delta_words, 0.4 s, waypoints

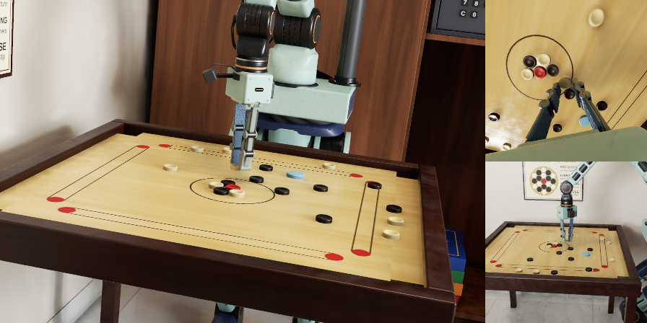R 37 376 1495, 1 100 1, -42 0 91, 29. Base. Camera 428, 3 25 97, 99 -11 0

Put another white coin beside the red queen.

R right 19 down 11 near 40 tipnear 1 cw 7 close 5 B500500500
